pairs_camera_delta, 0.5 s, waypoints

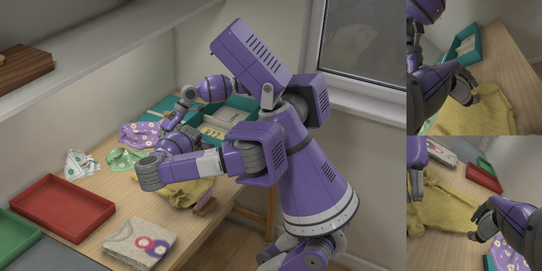R -129 30 2089, 1 84 55, -80 34 -50, 26, tips 15 28 124, 21 68 125, 4 68 125, -12 69 121. L -13 111 1976, 0 83 56, -20 54 -81, 20, tips 15 -31 124, 21 -66 125, 4 -67 125, -13 -68 121. Base. Camera 1281, 0 -83 -55

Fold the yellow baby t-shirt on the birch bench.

R: position x=-38 y=+38 z=+36 rotation rx=-0.2 ry=-13.3 rz=-8.6 grip=+3 thumb thumb_x=+0 thumb_y=-2 thumb_z=+0 index index_x=+0 index_y=+0 index_z=+0 middle middle_x=+0 middle_y=+1 middle_z=+0 ring ring_x=+0 ring_y=+0 ring_z=+0 | L: position x=+36 y=+18 z=+59 rotation rx=+0.1 ry=+13.2 rz=+8.7 grip=+5 thumb thumb_x=+0 thumb_y=+5 thumb_z=+1 index index_x=+0 index_y=-2 index_z=+0 middle middle_x=+0 middle_y=+0 middle_z=+1 ring ring_x=+0 ring_y=-1 ring_z=+0 | base forward=+0 left=+0 turn_left=+0.0
